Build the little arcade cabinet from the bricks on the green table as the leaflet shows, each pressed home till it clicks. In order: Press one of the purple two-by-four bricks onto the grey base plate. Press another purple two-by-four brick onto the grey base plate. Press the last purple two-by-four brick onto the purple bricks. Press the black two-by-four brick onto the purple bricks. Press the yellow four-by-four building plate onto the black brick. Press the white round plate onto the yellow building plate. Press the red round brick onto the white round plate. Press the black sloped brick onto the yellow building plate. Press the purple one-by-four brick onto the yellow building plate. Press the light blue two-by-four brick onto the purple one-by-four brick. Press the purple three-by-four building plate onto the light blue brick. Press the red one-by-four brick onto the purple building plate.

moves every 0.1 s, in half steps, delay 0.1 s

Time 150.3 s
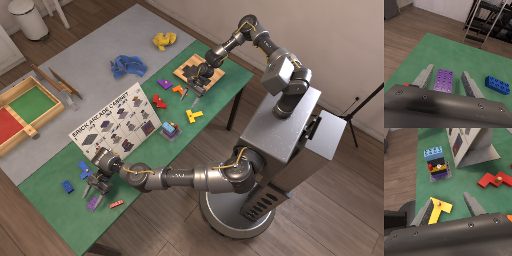C561 R503804455453570447425500566073e583718513 L386814319452555431418500557068e458746326

hold
hold
R500500500
hold
L502506498
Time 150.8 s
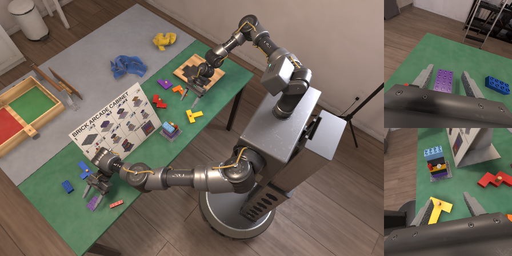C561 R503804455453570447425500566073e583718513 L386814319452555431418500557068e458746326

L502518498
L500532498
L500540498
L500534500
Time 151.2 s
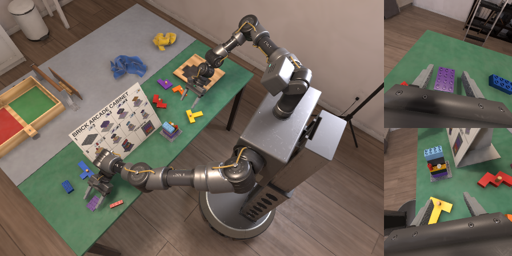C561 R503804455453570447425500566073e583718513 L386819319452555431418500557068e459748327

L500522500
L500512500
hold
hold
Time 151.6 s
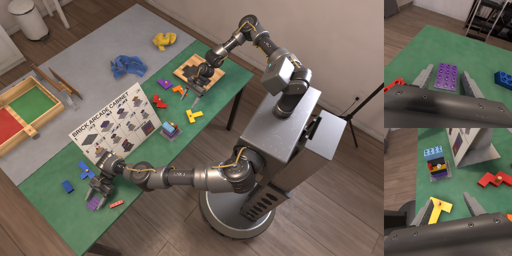C561 R503804455453570447425500566073e583718513 L386823319452555431418500557068e460751329

L502500500500500500460
L502500500500500500460
L500500500500500500460
L500498500500500500460
L500498500500500500460
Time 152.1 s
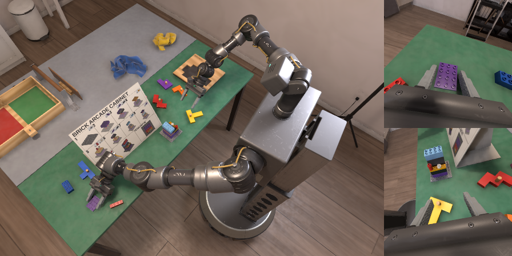C561 R503804455453570447425500566073e583718513 L386823319452555431418500557047e460751329

L500500500500500500490
L500500500500500500490
L500500500500500500490
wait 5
L502492498500502500500
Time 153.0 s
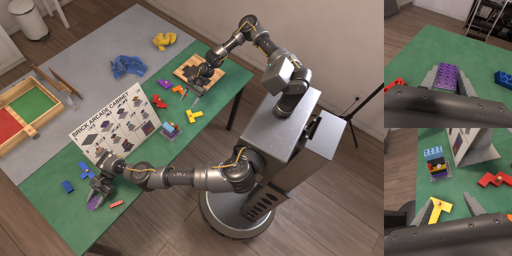C561 R503804455453570447425500566073e583718513 L386823319452555431418500557047e460751329

L505484497500506500500
L507480495500514500500
L511478494500520500500
L516476490500526500500
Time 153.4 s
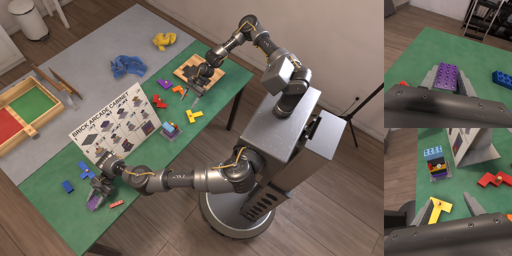C561 R503804455453570447425500566073e583718513 L387820318449555434421500561047e459749322

L518476489500530500500
L520476489500534500500
L522478491500536500500
L525480494500536500500
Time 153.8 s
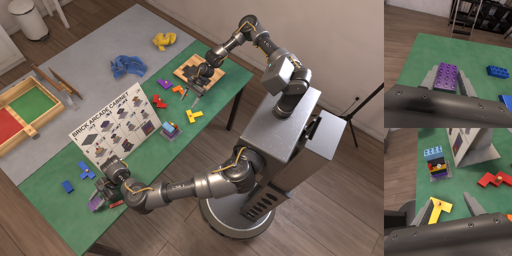C561 R503804455453570447425500566073e583718513 L391815316435554447437500577047e458745303

L530480501500538500500
L537480512500538500500
L541480523500538498500
L546480538500538498500
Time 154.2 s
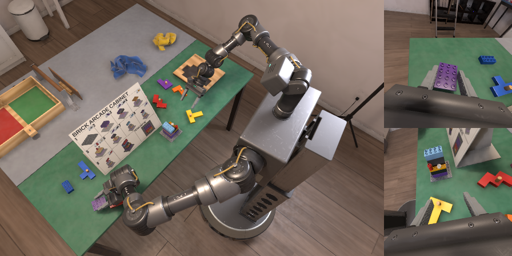C561 R503804455453570447425500566073e583718513 L397811317423554466460500592047e461738285

L554478552500538500500
L561478563500538500500e503460480
L565480574500536500500
L565482584500534500500
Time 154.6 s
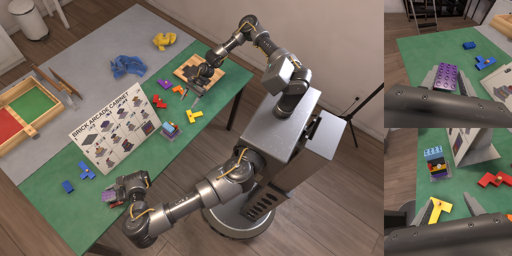C561 R503804455453570447425500566073e583718513 L409806327417554489487500599047e462730277

L568484590500532500500
L566482592500530500500
L568484594500528500500
L568486594500526500500e505558519
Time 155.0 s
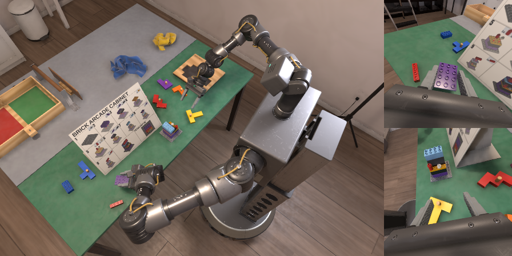C561 R503804455453570447425500566073e583718513 L423802345416554509511500599047e460728281

L568486594500524500500e514580510
L566486594502522500500e517578521
L567484598502522500500e510568536
L565482598502522500500e504556549
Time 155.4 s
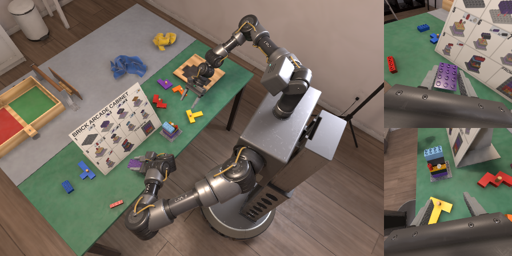C561 R503804455453570447425500566073e583718513 L438800365420555523528500596047e462743285

L565484598500522500500e502550559
L565486596500522502500e503546567
L566488594500522500500e502542571
L564486594502522500500e506538574
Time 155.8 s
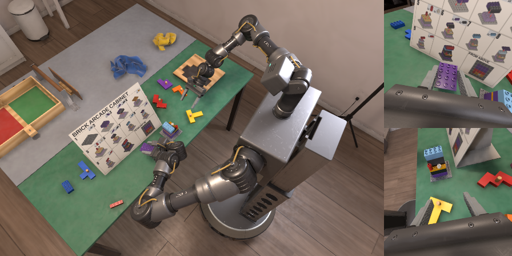C561 R503804455453570447425500566073e583718513 L452797386424555536543501590047e464755297

L564490592502520500500e510536577
L564490592500520500500e509530581
L561494587500520500500e510524577
L553500574500518500500e507510570
